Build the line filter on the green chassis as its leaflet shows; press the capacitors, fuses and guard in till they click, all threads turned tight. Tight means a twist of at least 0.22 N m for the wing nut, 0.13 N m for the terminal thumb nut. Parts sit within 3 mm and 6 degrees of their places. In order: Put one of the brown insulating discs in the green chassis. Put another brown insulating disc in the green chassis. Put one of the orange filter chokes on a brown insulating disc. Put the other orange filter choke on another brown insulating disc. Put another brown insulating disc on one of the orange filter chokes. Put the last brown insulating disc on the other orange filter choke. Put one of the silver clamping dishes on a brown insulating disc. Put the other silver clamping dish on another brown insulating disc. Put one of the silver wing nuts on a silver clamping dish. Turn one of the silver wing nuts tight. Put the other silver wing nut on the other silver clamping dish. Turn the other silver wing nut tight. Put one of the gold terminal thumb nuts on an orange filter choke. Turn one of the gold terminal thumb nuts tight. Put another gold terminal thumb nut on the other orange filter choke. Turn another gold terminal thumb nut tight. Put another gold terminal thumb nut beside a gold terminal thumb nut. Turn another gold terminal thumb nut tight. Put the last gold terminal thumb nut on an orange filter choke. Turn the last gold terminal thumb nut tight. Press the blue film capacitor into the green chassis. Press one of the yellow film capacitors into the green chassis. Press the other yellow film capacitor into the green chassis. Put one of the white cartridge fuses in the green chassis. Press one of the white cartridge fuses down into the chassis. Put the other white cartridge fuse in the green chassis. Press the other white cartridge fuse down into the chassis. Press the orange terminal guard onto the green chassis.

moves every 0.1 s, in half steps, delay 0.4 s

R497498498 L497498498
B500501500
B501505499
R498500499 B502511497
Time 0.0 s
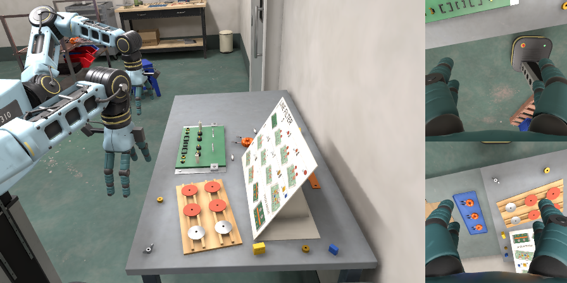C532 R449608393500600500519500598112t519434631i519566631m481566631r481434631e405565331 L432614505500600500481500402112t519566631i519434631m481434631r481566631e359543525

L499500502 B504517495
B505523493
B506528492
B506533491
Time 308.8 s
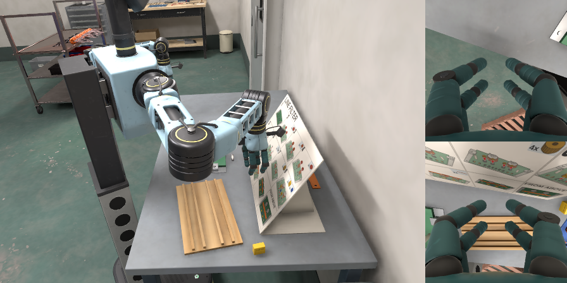C532 R530644434500600501519501402026t518479631i519521631m481521631r481479631e478587373 L440642608500600500532500405025t519520631i519480631m481480631r481520631e365593596

R460580370e416508513
R467598406e450504510
R478590438e474504505
R490558466
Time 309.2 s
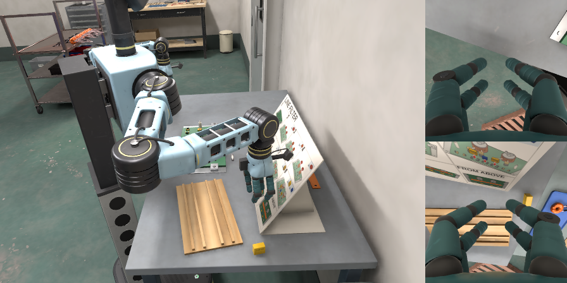C532 R527645404500600501520501402026t518479631i519521631m481521631r481479631e455588373 L440642608500600500532500405025t519520631i519480631m481480631r481520631e365593596

R495530485
R499508495498500499500
hold
hold
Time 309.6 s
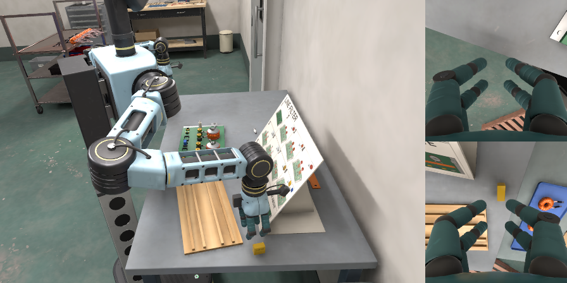C532 R522660389500600501520501402026t518479631i519521631m481521631r481479631e449589374 L440642608500600500532500405025t519520631i519480631m481480631r481520631e365594596

hold
hold
R499500502
R501500503
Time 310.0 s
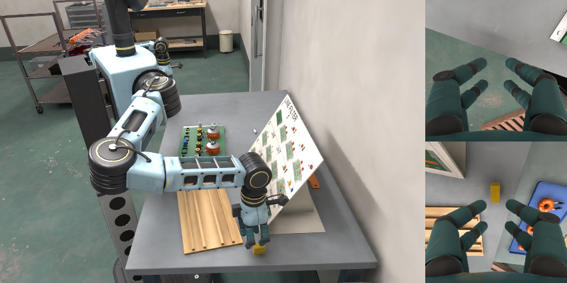C532 R522662387500600500520500402026t518479631i519521631m481521631r481479631e448589374 L440642608500600500532500405025t519520631i519480631m481480631r481520631e365594596

hold
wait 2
R499516502e506488497
R499532502500502500500e515482495
R499548502e520482493
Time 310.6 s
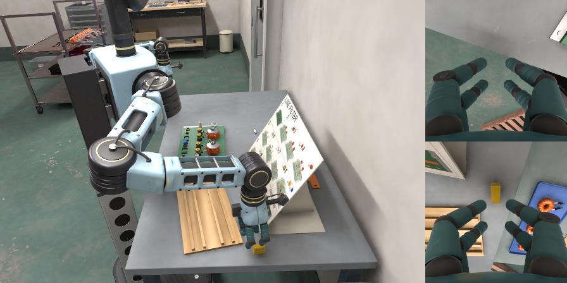C532 R522662388500600500520500402026t518479631i519521631m481521631r481479631e449589374 L440642608500600500532500405025t519520631i519480631m481480631r481520631e365594596

R500554500e519496495
R500546500
R500532500
R500516500
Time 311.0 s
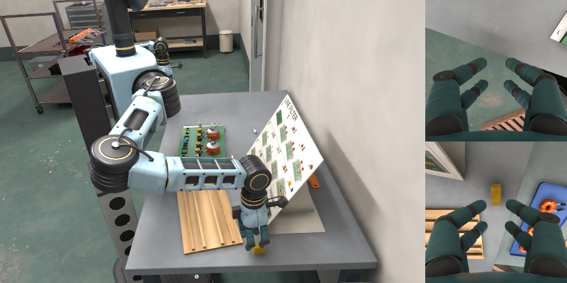C532 R522666388500600500519500402026t518479631i519521631m481521631r481479631e451587374 L440642608500600500532500405025t519520631i519480631m481480631r481520631e365594596

hold
hold
Rt501504501i500496501m500495500r500506500
hold
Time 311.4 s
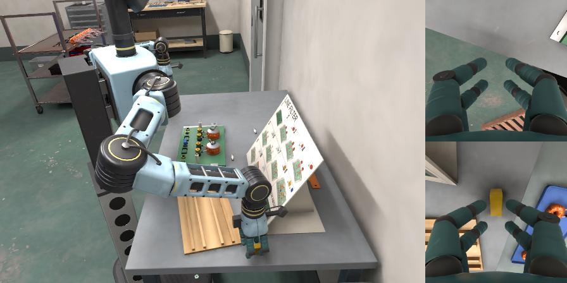C532 R522673388500600500519500402026t518479631i519521631m481521631r481479631e453588373 L440642608500600500532500405025t519520631i519480631m481480631r481520631e365594596

Rt500505500i500495500m500495500r500506500
Rt500506500i500494500m500495500r500506500
Rt500506500i500494500m500495500r500506500
Rt500503500i500494500m500495500
Rt500504498i500493497m500495498r500505498
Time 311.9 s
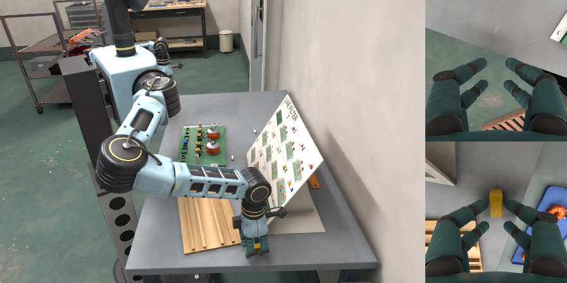C532 R522673388500600500519500402019t519483631i519518632m481517631r481483631e453588373 L440642608500600500532500405025t519520631i519480631m481480631r481520631e365594596

Rt500509495i500485493m500488494r500512494
Rt500514493i500478489m500482491r500518490
Rt500515493i500478488m500484491r500516491
Rt500514494i500478489
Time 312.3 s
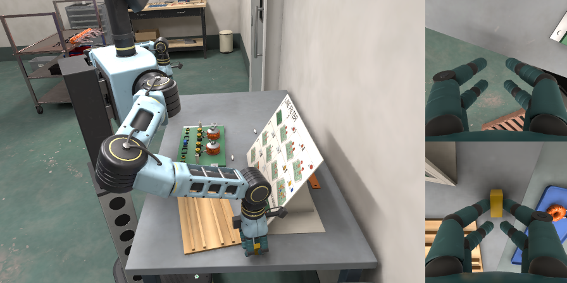C532 R522673388500600500519500402013t519486632i519515632m481512631r481489631e453588373 L440642608500600500532500405025t519520631i519480631m481480631r481520631e365594596

hold
Ri500478489m500487493
hold
R499494502
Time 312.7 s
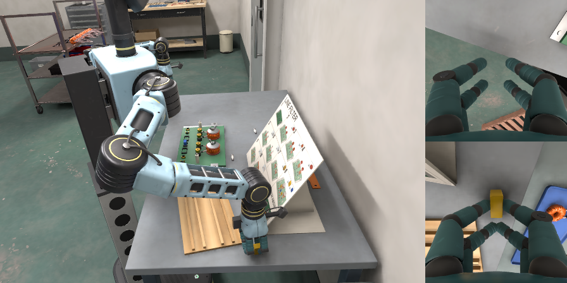C532 R522673388500600500519500402010t519487630i519514631m481506628r481495628e453588373 L440642608500600500532500405025t519520631i519480631m481480631r481520631e365594596

R501472503
R501440505
R504398514e475488504
R505368531500498500500e479490504
R510370571500492500500
R514396610500484500500
